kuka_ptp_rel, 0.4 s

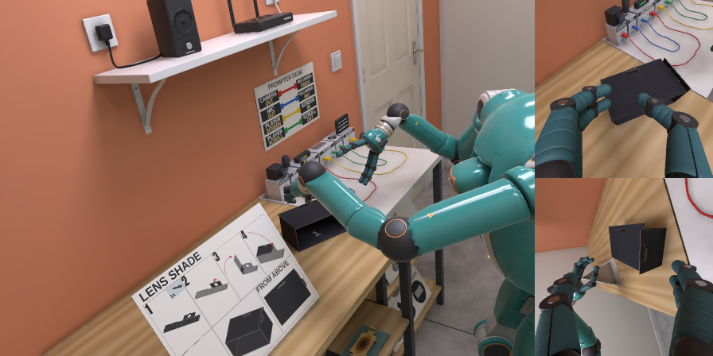R joints 15 44 20 131 -111 77 -7, 453 -277 187, 68 49 -54, -44 -32 -84, 126, tips 0 -75 145, 12 73 147, -12 74 147. L joints 79 28 -47 75 -99 55 -119, 604 -104 182, 27 -73 -63, -96 -23 -15, 36, tips 0 27 146, 12 -25 146, -12 -26 147. Torso joints 469. Base. Camera 389 1122 808, 22 -89 -40, -97 -17 -17

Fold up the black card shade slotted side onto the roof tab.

R: PTP_REL {A1 -0.74, A2 0.59, A3 1.62, A4 0.87, A5 1.36, A6 0.52, A7 0.27}
L: PTP_REL {A1 0.46, A2 0.94, A3 0.84, A4 -0.65, A5 1.46, A6 0.97, A7 -1.46}
